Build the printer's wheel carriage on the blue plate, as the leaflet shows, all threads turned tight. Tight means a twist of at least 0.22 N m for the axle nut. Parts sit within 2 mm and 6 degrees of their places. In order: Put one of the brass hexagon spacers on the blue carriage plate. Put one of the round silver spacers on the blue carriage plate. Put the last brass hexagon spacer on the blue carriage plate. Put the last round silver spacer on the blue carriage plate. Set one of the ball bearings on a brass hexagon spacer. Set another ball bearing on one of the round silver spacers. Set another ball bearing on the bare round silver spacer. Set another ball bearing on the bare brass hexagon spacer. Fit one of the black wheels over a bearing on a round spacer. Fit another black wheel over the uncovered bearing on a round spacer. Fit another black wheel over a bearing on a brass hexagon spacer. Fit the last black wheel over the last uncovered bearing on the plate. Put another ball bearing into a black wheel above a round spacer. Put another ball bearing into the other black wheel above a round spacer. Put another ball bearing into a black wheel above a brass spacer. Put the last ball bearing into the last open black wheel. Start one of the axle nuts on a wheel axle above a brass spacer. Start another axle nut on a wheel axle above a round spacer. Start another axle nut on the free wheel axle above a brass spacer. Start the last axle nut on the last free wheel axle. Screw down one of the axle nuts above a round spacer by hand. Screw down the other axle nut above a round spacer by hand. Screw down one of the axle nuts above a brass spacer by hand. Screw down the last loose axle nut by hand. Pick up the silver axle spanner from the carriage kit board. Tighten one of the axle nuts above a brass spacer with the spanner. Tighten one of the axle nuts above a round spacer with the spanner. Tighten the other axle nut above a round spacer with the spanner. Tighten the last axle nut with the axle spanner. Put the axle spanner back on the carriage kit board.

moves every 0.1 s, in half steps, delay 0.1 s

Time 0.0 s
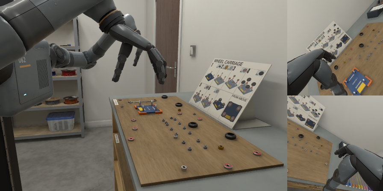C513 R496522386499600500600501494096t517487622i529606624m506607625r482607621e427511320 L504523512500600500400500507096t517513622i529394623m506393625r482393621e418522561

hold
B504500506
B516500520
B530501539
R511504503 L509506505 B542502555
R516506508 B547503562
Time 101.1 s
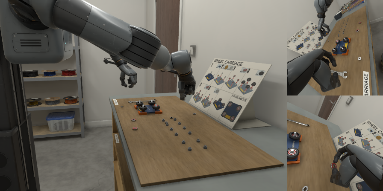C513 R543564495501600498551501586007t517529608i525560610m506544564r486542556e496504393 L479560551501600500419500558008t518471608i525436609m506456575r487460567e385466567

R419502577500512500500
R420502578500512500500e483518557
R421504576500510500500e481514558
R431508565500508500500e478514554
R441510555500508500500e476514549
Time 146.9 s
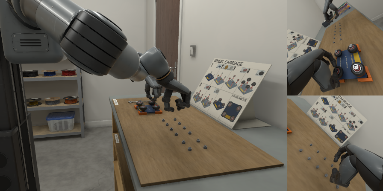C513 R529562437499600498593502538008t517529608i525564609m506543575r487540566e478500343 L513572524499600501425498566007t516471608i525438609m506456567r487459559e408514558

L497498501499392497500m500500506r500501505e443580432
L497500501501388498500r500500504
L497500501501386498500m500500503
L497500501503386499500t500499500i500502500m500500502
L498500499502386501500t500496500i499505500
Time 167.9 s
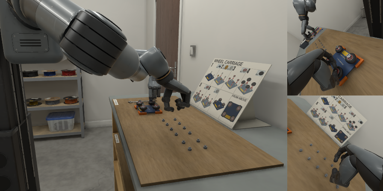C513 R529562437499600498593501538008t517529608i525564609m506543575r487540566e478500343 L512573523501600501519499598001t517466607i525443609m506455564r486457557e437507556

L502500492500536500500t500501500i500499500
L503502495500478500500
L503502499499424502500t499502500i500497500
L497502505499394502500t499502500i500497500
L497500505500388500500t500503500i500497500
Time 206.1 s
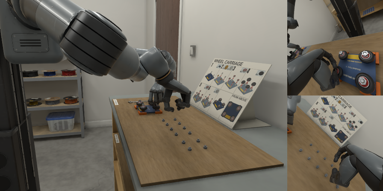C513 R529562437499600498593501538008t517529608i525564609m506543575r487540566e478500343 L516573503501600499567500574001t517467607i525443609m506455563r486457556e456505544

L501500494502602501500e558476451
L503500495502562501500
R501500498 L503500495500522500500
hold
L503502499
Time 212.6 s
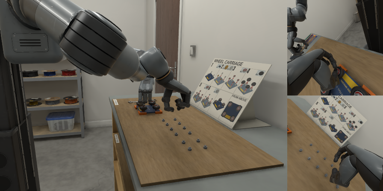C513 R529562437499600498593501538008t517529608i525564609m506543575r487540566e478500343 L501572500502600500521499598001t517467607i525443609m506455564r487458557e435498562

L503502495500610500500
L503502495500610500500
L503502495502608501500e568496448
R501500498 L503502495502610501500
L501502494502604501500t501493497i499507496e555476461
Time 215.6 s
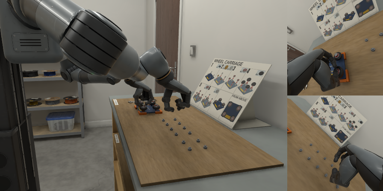C513 R529562437499600498593501538008t517529608i525564609m506543575r487540566e478500343 L500573501499600500425499434004t517470608i525442609m506456575r487460566e405537531

L497498501502490501500i499505500
Lt500499499i500501499
L497500501t501496498i500503497m500500499r500500499
L498500499502502501500t501492497i500506496m500500497r500500497
L500500500502534501500t501492497i500507496
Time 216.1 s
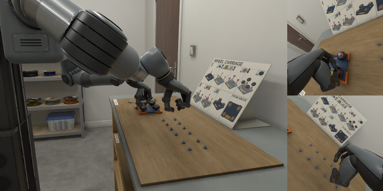C513 R529562437499600498593502538008t517529608i525564609m506543575r487540566e478500343 L500573501499600501437500423002t517469607i525445609m506456574r487460566e407540526

L499502502500578500500m500500497r500500497
L498502504498606499500m500500497r500500497e463432612
L498502504498614499500t501491497i499508495m500500497
L501502503500614500500i499509495m500500497r500500497
L502502501500614500500m500500497r500500497e525386602
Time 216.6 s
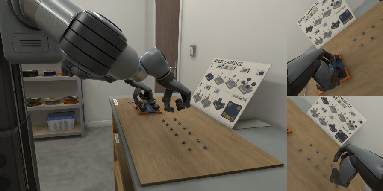C513 R529562437499600499593501538008t517529608i525564609m506543575r487540566e478500343 L501572501500600502400500491001t517468607i525444609m506456569r487460561e401522551

L502502501500608500500t502491496m500500497
L502502501497600501500i499510494m500500497r500499498
L504502502497592501500
L503502504500588500500m500499498r500499498
L504502505500586500500e571452506
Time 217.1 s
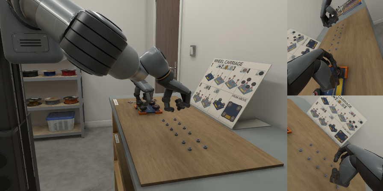C513 R529562437499600498593501538008t517529608i525564609m506543575r487540566e478500343 L501572500501600501434500575001t517468607i525444609m506456565r487459558e418495567

L505504503500590500500
L504502500500598500500m500500499r500499499
L504502500499606502500
L505502498499610502500
L504502497500614500500
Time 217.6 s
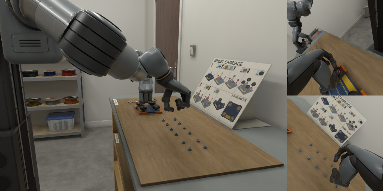C513 R529562437499600498593501538008t517529608i525564609m506543575r487540566e478500343 L501572500502600501507499600001t517468607i525444609m506455564r486458556e433495564

L505502496500614500500
L505502496499616502500e583506442
L503502495500614500500
L503502495500614500500
R501502498 L503502495500614500500e555494452
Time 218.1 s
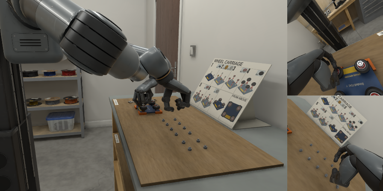C513 R529562437499600498593501538008t517529608i525564609m506543575r487540566e478500343 L500572500501600499594499535001t517468607i525444609m506455563r486458556e456498549

L502502492500590500500t501495498i500505497e542482468
L500502491500548500500t500501500i500501500
L500502491500492500500i500499500
L502502492500436500500t499502500i500498500
L505502496500398500500t499503500i500498500
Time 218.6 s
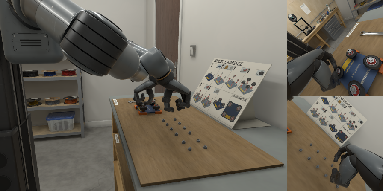C513 R529562437499600498593502538008t517529608i525564609m506543575r487540566e478500342 L500573499501600499600499496003t517468607i525443609m506455563r486458556e459496547

L504500500500388500500t500504500i500497500e452500544
L503500504500388500500t500501500
L504498502497388501500t500499500
L504498502497386501500i500498500m500501505r500501505
L503498504500388500500m500500506r500503506e421476551
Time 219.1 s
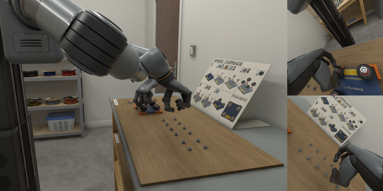C513 R530562437499600498593502537008t517529608i525564609m506543575r487540566e478500342 L501573499501600500555500584006t517470607i525440609m506455563r486458556e442496559

L501500503500390500500m500499507r500503507
R500500500 L501500503499394497500t500500501m500500506r500501506
L501500503499402497500m500501505
L497500501498410499500m500501504r500499503e428508516
L496500498498412499500e416552501
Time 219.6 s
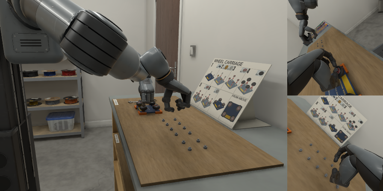C513 R529562437499600498593502538008t517529608i525564609m506543575r487540566e478500343 L502573500501600502462499593006t517470608i525438609m506456573r487460565e423491567

L498500499499412497500
L498498499501410498500e419588469
L498498499501404498500
L501500503502396496500
L501500503504390497500
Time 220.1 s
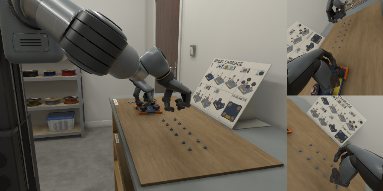C513 R529562437499600498593502538008t517529608i525564609m506543575r487540566e478500343 L501573501499600501406499533006t517470608i525438609m506456575r487460567e404515557

L499498502503384499500e480608397
L497498501503386499500t500496500i499505500
L497500501503386499500t500495500
L496498498503400499500t500500499i499506499e535562396
L497498496503440499500t501501499i499506499
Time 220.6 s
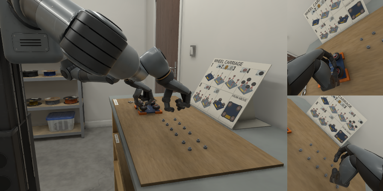C513 R529562437499600498593502538008t517529608i525564609m506543575r487540566e478500343 L500573502499600500418499443003t516468608i525442610m506456575r487460567e403536534

Lt502498498i500503498
Lt501496499i500503498m500500498r500500498
Li500503498m500500497r500500497
Li500504498
R500500500 Lt500496499m500500497r500500497
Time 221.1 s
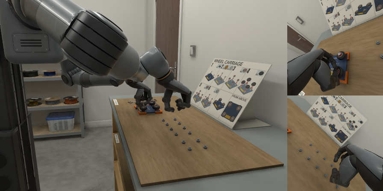C513 R529562437499600498593502538008t517529608i525564609m506543575r487540566e478500343 L500573501500600501435500424001t517468607i525444609m506456573r487460565e407540527

Lm500500497r500500497
Lm500500497
L500500500500502500500m500500497r500500497
L501500503500534500500
L501502503500578500500m500500497r500499498
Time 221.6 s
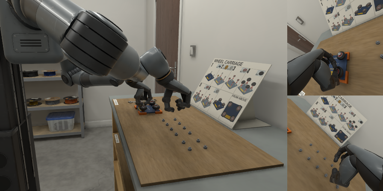C513 R530562437499600498593502538008t517529608i525564609m506543575r487540566e478500343 L500573501499600501435500424001t517467607i525444609m506456569r487460561e407540527

L499502502500604500500t501495498e467432609
L501502503500612500500i500505497m500499498r500499499
L501502503500614500500r500499499
L502502501500614500500t501494498i499506497
L503502499499608502500i499507497
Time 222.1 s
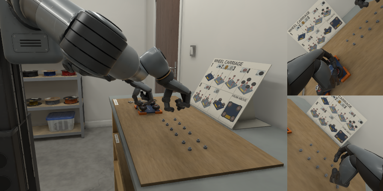C513 R529562437499600499593501538008t517529608i525564609m506543575r487540566e478500343 L501573501500600502401500513001t517467607i525444609m506455565r487458558e403516557

L503502499497600501500t502493497i500507496
L504502502497592501500t502492497i499508496
L504502502500590500500i499508495m500500499r500500499
L505502503500586500500t502490496i499509495
L504502502500592500500
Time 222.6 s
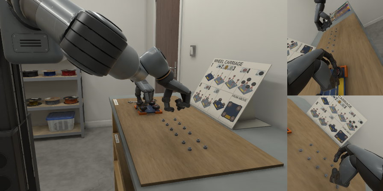C513 R529562437499600498593501538008t517529608i525564609m506543575r487540566e478500343 L501573500501600502442499581002t517468607i525444609m506455565r487458558e418495567

L504502500500598500500
L505502498499604502500
L504502497499610502500
L505502496499614502500
L503502495499614502500
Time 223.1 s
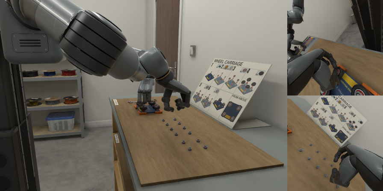C513 R529562437499600498593501538008t517529608i525564609m506543575r487540566e478500343 L500573500502600500528499596001t517467607i525444609m506455564r487458557e437496562

L504500493500590500500t501495498i500505497
L504500493500548500500t499500500i500501500
R501500498 L504502493500492500500t499501500i500499500
L504502497500436500500t499502500i500498500e463494528
L503502504500400500500t500503500i500497500
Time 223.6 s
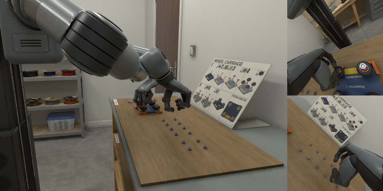C513 R530562436499600499593502538008t517529608i525564609m506543575r487540566e478500342 L501573498501600499571500570002t516468607i525444609m506455564r487458557e446498556

R498500504 L501500507500386500500t500503500i500497500
L502500505500388500500t500501500i500497500m500500501
L501500503498392499500i500497500m500501504r500501504e426470538
L501500503498398499500t501499501m500501507r500501505
L500498500498404499500m500501507r500502506e422512515
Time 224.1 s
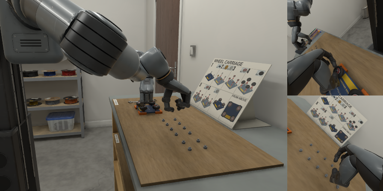C513 R529562437499600498593502538008t517529608i525564609m506543575r487540566e478500343 L501573500501600501489499599006t516470607i525440609m506455566r487458558e430494565

L499498497498408499500t501499500m500500506r500501505e410560495
L498500499499406497500r500501504
L497500501501404498500e414594461
L497498501501398498500
L501498503501390498500
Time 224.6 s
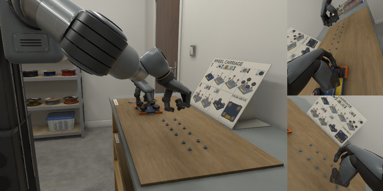C513 R529562437499600498593502538008t517529608i525564609m506543575r487540566e478500343 L501573500500600501412499547006t517469607i525438609m506456574r487460566e405513559

L501498503501386498500t500495500i499505500m500500501r500500501
L498500504503386499500
L497498501503410499500t500501500i499505500
L500500500503454499500i500506500
Lt501498499i500504498m500500499
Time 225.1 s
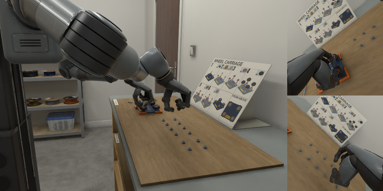C513 R529562437499600498593501538008t517529608i525564609m506543575r487540566e478500343 L500573501500600500408500460002t517468608i525442610m506456575r487460567e400534536

Lt501493498i500506496m500500497r500500497
L497500501t502489496i500507494
L499500502500524500500t501490496m500500497r500500497e497480530
L502502501500568500500t501490496i499510494m500500497r500500497
L504502502500598500500t502490496m500500497r500500497
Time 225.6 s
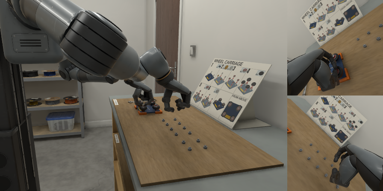C513 R529562437499600499593501538008t517529608i525564609m506543575r487540566e478500343 L500573501499600501407500464001t516467607i525443609m506456572r487460564e400533538

L503500504498606499500t503490496m500500497r500500497e520398603
L504502502498606499500
L503502499500602500500m500500497r500500497
L504502500500598500500
L504502500499594502500
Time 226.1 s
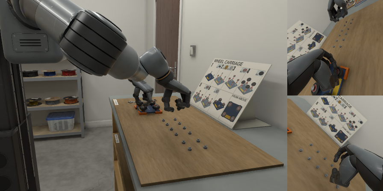C513 R529562437499600498593501538008t517529608i525564609m506543575r487540566e478500343 L501573500501600502415499553001t516467607i525444609m506456568r487460560e408508562

L505502503499592502500t503490496i499509495m500500497r500499499e578446512
L506502501500596500500
L505502498498602499500
L504502497497604501500m500499499r500499499
L505502496497608501500
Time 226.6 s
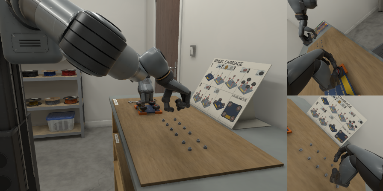C513 R529562437499600499593501538008t517529608i525564609m506543575r487540566e478500343 L501573500502600502488499599001t517467607i525444609m506456564r487459558e428496565

L505502496499608502500
L503502495500608500500r500498499
R502500496 L504502493500608500500
L504502493500608500500e574500446
L501502494502608501500e566494449
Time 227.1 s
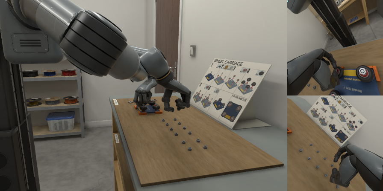C513 R529562437499600498593501538008t517529608i525564609m506543575r487540566e478500342 L500573499502600499582499558001t517467607i525444610m506455563r486457556e451500552

L501502494502604501500t501492497i499508496
L501502494500570500500t501497499i500503499
L501502494500524500500t500501500i500500499
L502502492500466500500t500502500i500499500
L504502493500416500500t499503500i500498500
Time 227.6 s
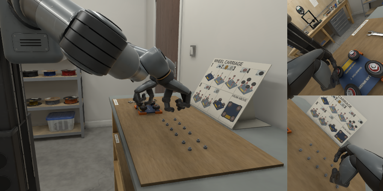C513 R529562437499600498593501538008t517529608i525564609m506543575r487540566e478500342 L500573499501600499600499502001t518467607i525443610m506455563r486457556e458499546

R501500503 L504502500500392500500t500504500i500497500e450502544
L504502502498386499500i500497500
L503500504498386499500t500501500
L503498504497386501500t500499500i500497500m500501503r500501503
L502498501498388499500i500498500m500501507r500502506e417482549
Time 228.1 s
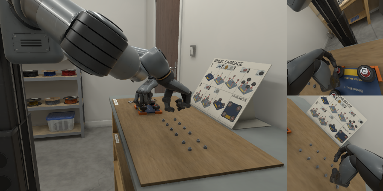C513 R530562437499600498593502537008t517529608i525564609m506543575r487540566e478500343 L501573499502600500550499586007t517470607i525439609m506455563r486457556e440500559

L502500501500388500500m500502507r500503506
L501500503500390500500m500500507r500502507
L501500503498396499500i500501499m500500505e420496523
L499500502499404497500e417524508
L498500499499406497500m500500502r500500502
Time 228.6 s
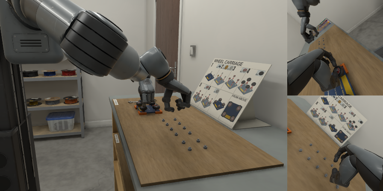C513 R530562437499600498593502538008t517529608i525564609m506543575r487540566e478500343 L502573500500600502455498589006t517469607i525438609m506457573r487460565e419498566

L497498496499404497500
L498498499499396497500e415604446
L499498502499388497500
L498500504501386498500
L499498502504386497500
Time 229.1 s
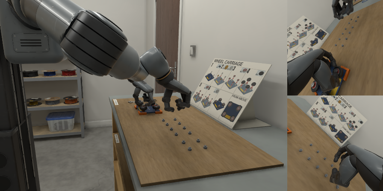C513 R529562437499600498593502538008t517529608i525564609m506543575r487540566e478500343 L501573501499600500401499516006t517470607i525438609m506457574r487460567e400523550

L497500501503384499500e500592385
L497500501503384499500t500497500i500503500
L498498499503386499500t500496500i499504500
L497498496502400501500t501500500i499504500e545544393
L497500496502442501500t501501500i500505500
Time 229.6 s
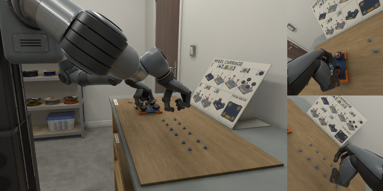C513 R529562437499600498593501538008t517529608i525564609m506543575r487540566e478500343 L500573501500600500436500423003t516468608i525441609m506457574r487460567e406542520

Li500505500
Lt500500499i500499500
Lt500496499i500502499r500500499
Lt501493498i500504497m500500497r500500497
Lt500496499i500503498
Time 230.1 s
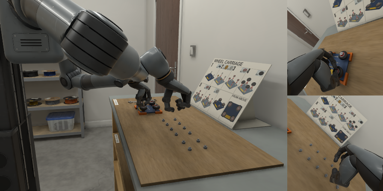C513 R530562437499600498593502538008t517529608i525564609m506543575r487540566e478500343 L500573501499600500449500414002t517469607i525443609m506457574r487460567e408542518

Li500504498m500500497r500500497
Lt501497499m500500497r500500497
L500500500500502500500m500500497r500500497
L499500502500536500500m500500497r500500497
L499500502500582500500m500500497r500500497
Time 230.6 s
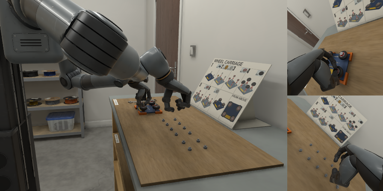C513 R529562437499600498593502538008t517529608i525564609m506543575r487540566e478500343 L500573501499600501447500415001t517467607i525443609m506456569r487460561e406542521

L501502503500608500500t501496499i500505498m500500497r500499498e459446616
L501502503500612500500t501495498i500506497m500500497r500499498
L502502501500614500500t501494498
L503502499498614499500t501493497i499507496m500499498r500499498e507400615
L503502499498614499500t501492497i499508496
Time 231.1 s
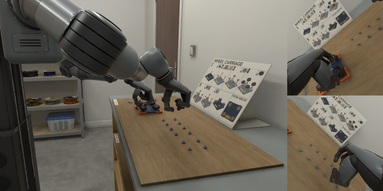C513 R529562437499600499593501538008t517529608i525564609m506543575r487540566e478500343 L501573501500600502401500487001t517467607i525444609m506456565r487459558e399528545

L503502499499614502500t502491496i499508495r500499499
L503502499499606502500m500499499r500499499
L504502502498594499500
L505502503498590499500e577434518
L506502501500592500500
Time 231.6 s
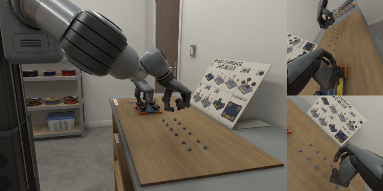C513 R529562437499600498593501538008t517529608i525564609m506543575r487540566e478500343 L501573500501600502435499576002t517467607i525444609m506455564r486457556e415499566

L504502500500596500500
L505502498499602502500
L505500498499610502500
L505500496497614501500
L505500496500614500500
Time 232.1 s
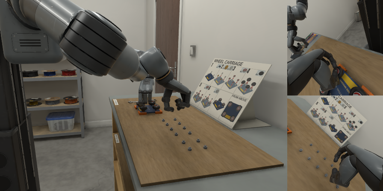C513 R529562437499600498593501538008t517529608i525564609m506543575r487540566e478500343 L501573500502600501520499598002t517467607i525443609m506455563r486457556e435497562

L503502495500614500500
L504502493500614500500
L504502493500616500500
L501500494500610500500t501493497i499507496e557492453
R502502496 L501500494502574501500t500497499i500503499
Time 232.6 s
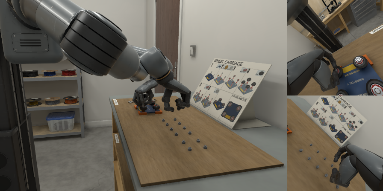C513 R529562437499600498593501538008t517529608i525564609m506543575r487540566e478500343 L500573499501600498598499522002t518467607i525443609m506455563r486457556e457500547

L502500492502526501500t500501500i500499500
L502502492500468500500t500502500
L503502495500418500500t500503500i500498500
R501500503 L504502502500392500500t500503500i500498500
L504500505500386500500t500501500e436498552
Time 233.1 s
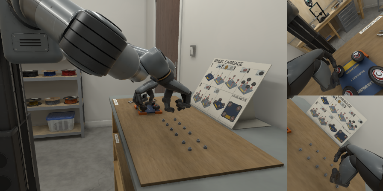C513 R530562436499600499593501537008t517529608i525564609m506543575r487540566e478500342 L501573498501600499592500538004t518469607i525441609m506455563r486457556e452501551

L503498504498386499500i500497500m500501502r500501502
L504498502498386499500m500501505r500501505
R498498499 L502498501500386500500t500500501m500500506r500503506
L504500502500386500500m500500506r500502506e418476545
L503500504499390497500m500500506r500501505
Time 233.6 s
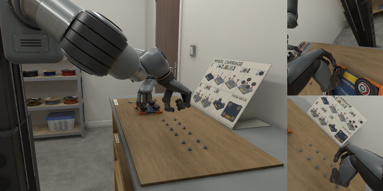C513 R530562437499600498593502538008t517529608i525564609m506543575r487540566e478500343 L501573499501600501523499597006t518469607i525438609m506456568r487459560e436499561

L501500503499394497500r500500504e417496524
L498498499498400499500m500501503e406542502
L498498499498402499500e403572482
L498498499499400497500
L500498500500396496500
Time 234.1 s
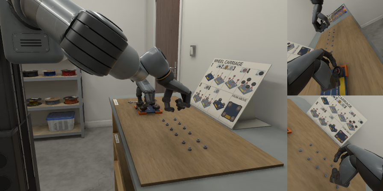C513 R529562437499600498593502538008t517529608i525564609m506543575r487540566e478500343 L501574500499600501433499574006t517470608i525438609m506456574r487460566e413504564

L499498502502392496500
L499498502501388498500
L499498502501386498500
L499500502503384499500
L497500501503386499500t500496500i500504500m500500501
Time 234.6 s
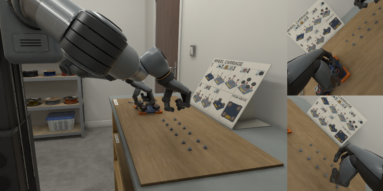C513 R529562437499600498593502538008t517529608i525564609m506543575r487540566e478500343 L501573501500600500403500474006t517470608i525438609m506457574r487460566e398535535

L498498499502386501500t500500499i500505500e542558378
L497498496502402501500t500500499
L499498497503446499500t500501500i499505500
Li499505500
L499500502502498501500t500499500i500501499
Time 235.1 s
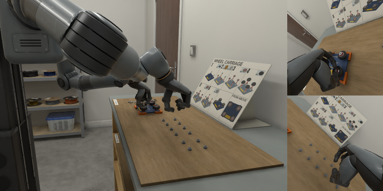C513 R530562436499600499593502538008t517529608i525564609m506543575r487540566e478500343 L500573501500600500448500415003t517469607i525444609m506457575r487460566e406543515

Lt501495499i500502498m500500498r500500499
Lt501492497i500505496m500500497r500500497
Lt501495498i500504498
Lt501495498i500505498m500500497r500500497
L500500500500516500500t501496499i500504498m500500497r500500497
